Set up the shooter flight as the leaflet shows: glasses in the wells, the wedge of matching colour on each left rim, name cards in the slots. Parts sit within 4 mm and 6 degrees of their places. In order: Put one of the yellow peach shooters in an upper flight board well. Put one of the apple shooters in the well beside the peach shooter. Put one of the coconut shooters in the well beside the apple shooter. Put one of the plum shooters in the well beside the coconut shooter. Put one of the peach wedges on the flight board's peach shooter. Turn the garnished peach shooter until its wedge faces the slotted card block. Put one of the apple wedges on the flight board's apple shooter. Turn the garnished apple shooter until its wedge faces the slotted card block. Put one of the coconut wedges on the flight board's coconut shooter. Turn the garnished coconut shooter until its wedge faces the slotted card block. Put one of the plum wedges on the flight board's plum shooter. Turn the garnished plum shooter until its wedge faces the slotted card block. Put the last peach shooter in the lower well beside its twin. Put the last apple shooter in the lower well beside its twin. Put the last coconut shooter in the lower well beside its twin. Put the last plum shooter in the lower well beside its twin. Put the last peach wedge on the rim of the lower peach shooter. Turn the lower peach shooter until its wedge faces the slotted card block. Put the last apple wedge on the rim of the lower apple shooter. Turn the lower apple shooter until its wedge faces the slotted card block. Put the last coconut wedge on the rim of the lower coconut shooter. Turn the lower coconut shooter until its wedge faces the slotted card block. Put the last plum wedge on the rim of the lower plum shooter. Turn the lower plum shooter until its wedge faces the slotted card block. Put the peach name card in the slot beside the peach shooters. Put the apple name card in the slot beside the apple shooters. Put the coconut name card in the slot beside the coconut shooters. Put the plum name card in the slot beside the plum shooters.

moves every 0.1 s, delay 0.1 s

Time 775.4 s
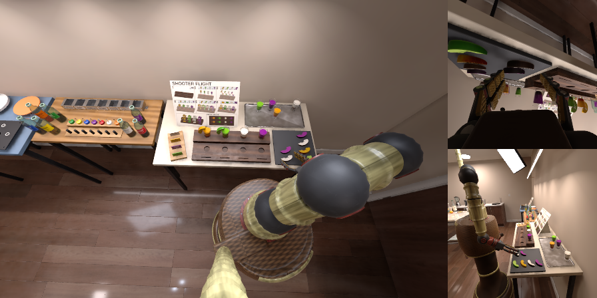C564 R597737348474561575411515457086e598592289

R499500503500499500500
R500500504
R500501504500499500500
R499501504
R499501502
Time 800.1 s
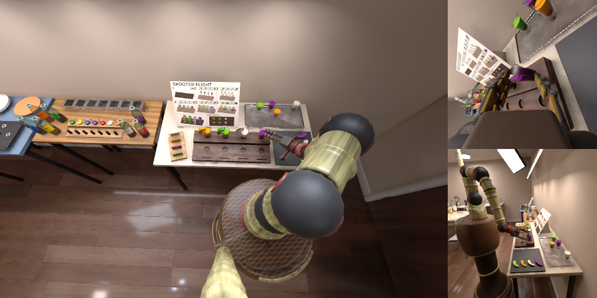C564 R567720377451555568565575486060e572587299

R498501499
R499502499
R499502499
R499502499
R499498499
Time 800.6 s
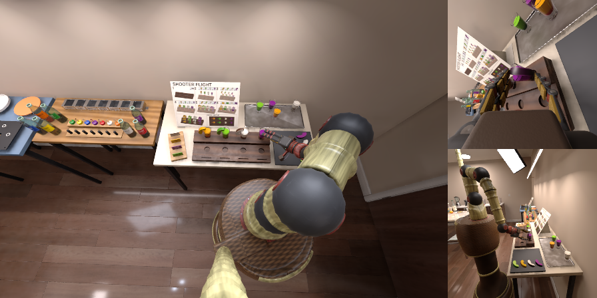C564 R567721378451554568565575487060e573588300

hold
hold
hold
hold
hold
R500498499500500499500
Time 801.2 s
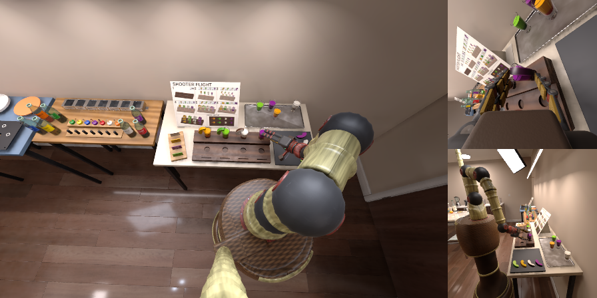C564 R567721377451555568565575486060e573587299

R501498499499500498500
R501499498
R500500498
R500501498
R500498499
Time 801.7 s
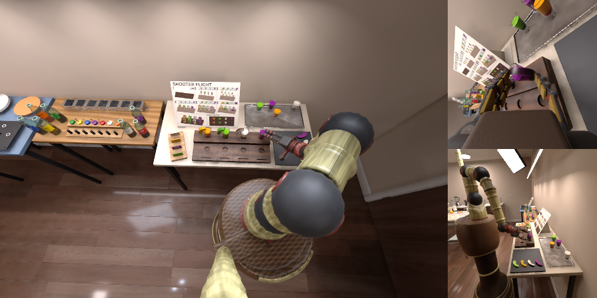C564 R567721377452556567566574486060e573587300

R499498499
hold
hold
hold
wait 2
R499499499501500501500
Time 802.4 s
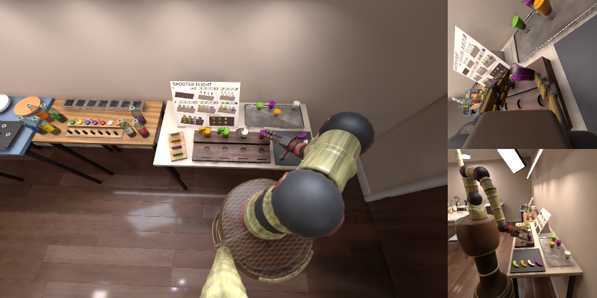C564 R567721377452557567566574485060e572587299

R498499500503500503500e509507506
R499500500503500504500
R500502500
R499498499500500499500
R497497498499500499500
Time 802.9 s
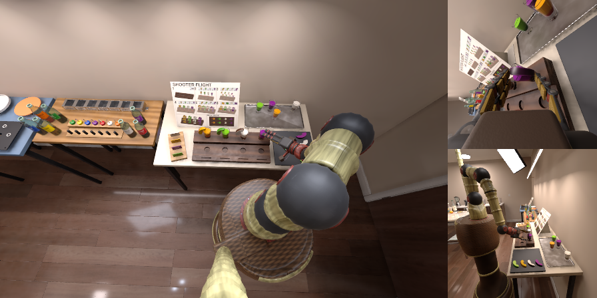C564 R567722377450552569563577488060e574589301

hold
hold
hold
hold
R500498499502500502500
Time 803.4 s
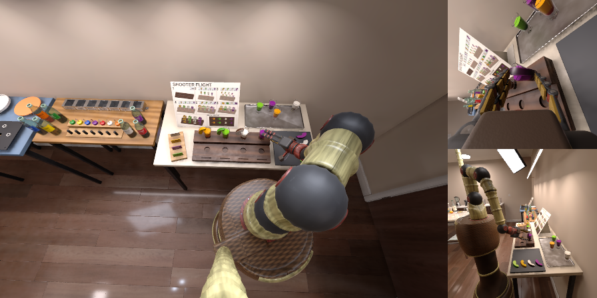C564 R567722377450553568563576487060e574589301

R499498499502500504500e508506505
R499498499502500503500
R500498500501500502521
R499499498
hold
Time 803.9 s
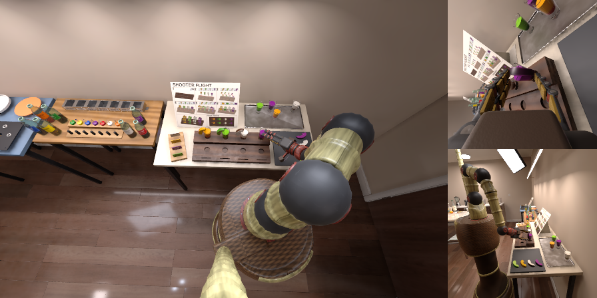C564 R567723377447549569560579489060e577591302

hold
hold
hold
hold
hold
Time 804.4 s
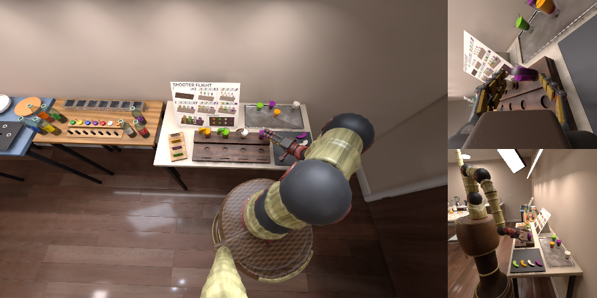C564 R567723378447549569560579489081e577591302

hold
hold
hold
R504493492
R508488487500497498500
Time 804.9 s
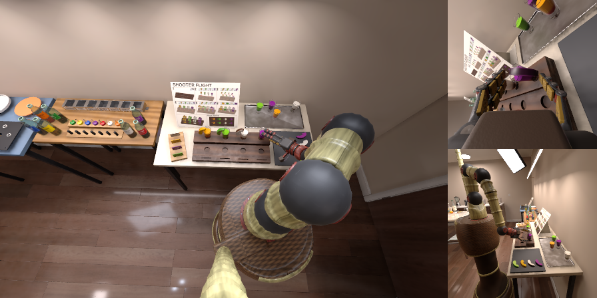C564 R567722376447549569560579489081e577590301

R507483489500489491500
R503481494499481485500
R500478499498474479500
R497478501497469476500
R496480503497467474500
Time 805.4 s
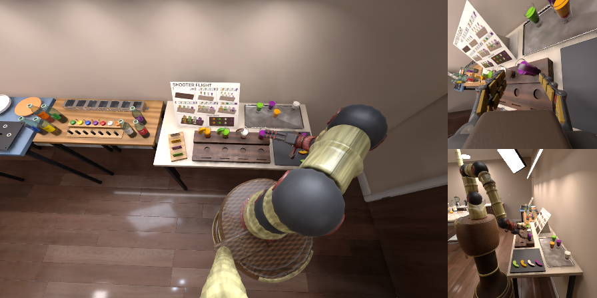C564 R569712374443567547580558514081e572577300

R495483505497467474483
R493485508497467474500
R492489511497467474500
R490494513498466474500
R489499515498467474500
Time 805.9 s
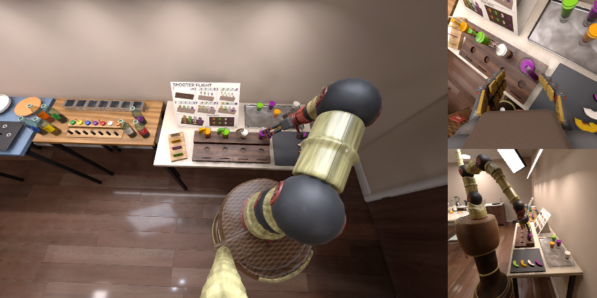C564 R565707378464592513575520563080e560565306

R489503515498468474500
R490506515498471476500
R492508511499478482500
R495510506500485488500
R498509501500492494500
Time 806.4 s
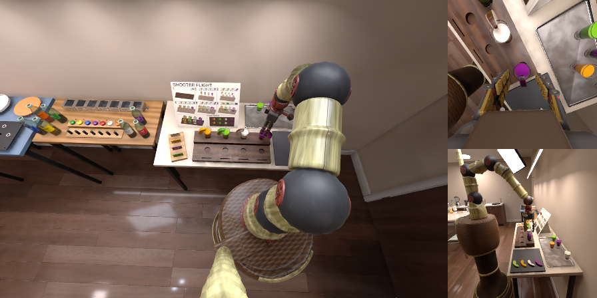C564 R562712384498600500541501591064e549566314

R499506499
R499503499
hold
hold
hold
hold
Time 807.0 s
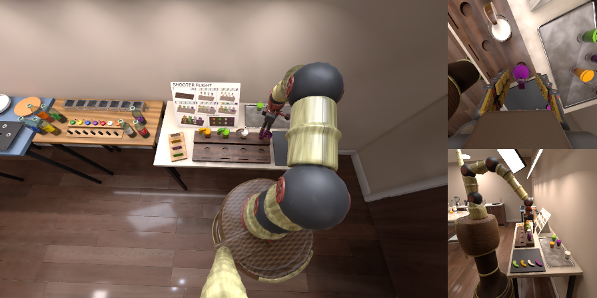C564 R561714385500600500539500592064e549567315

R500498498
hold
hold
R499498498
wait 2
R499506497
R498513496
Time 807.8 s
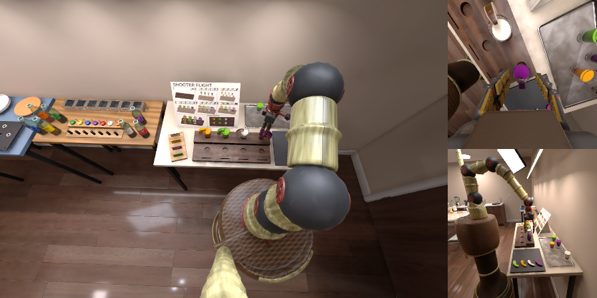C564 R561715385500600500539500592064e549568316

R498516497
R499514500
R500509499
R500504499501500500478
R500501498
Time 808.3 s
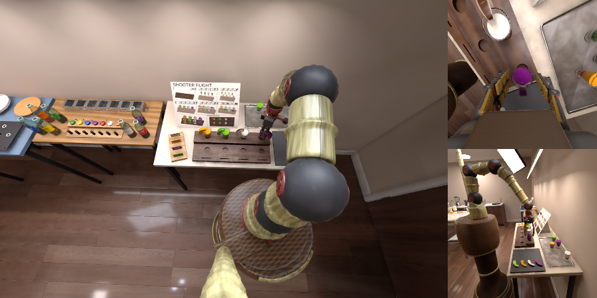C564 R561722384500600500539500592064e549571318

hold
hold
hold
hold
hold
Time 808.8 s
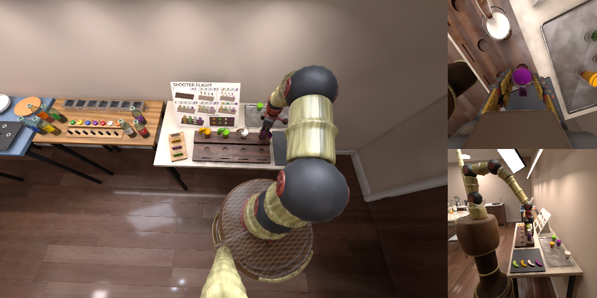C564 R561722384500600500539500592049e549572319

hold
hold
R499499498500509500490
R499498498500518500500
R499498499500528500500
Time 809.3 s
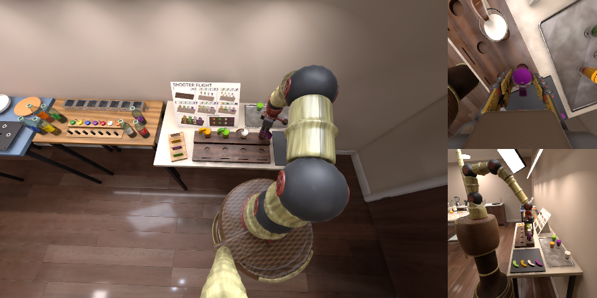C564 R561722384500600500551500586049e549571319

R499498499500536500500
R499498498500542500500
R499498498500546500500
R498498498500548500500
R498498499500549500500
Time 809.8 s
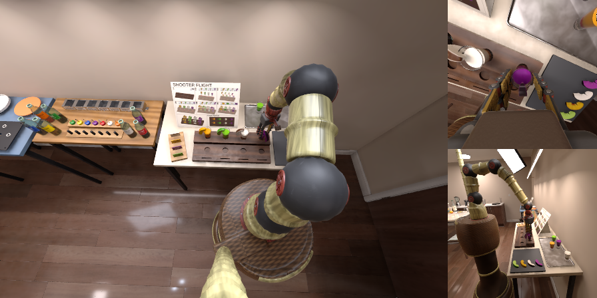C564 R560722384500600500597500523048e549571319

R499498499500549501500
R499498499501548501500
R499498499500548500500
R498498499500548500500
R498498500500546501500
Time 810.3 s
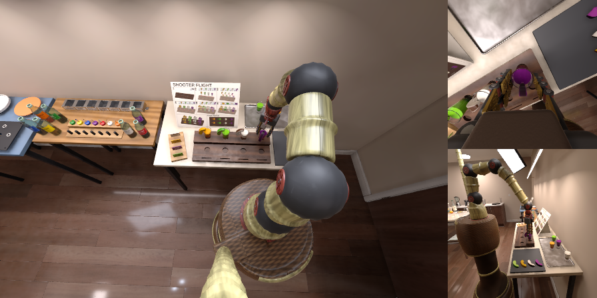C564 R560722384500600500577500436048e549571320

R499498500501543501500
R500498499501539500500
R500498499500535500500
R499499499500529501500
R499499500500524501500
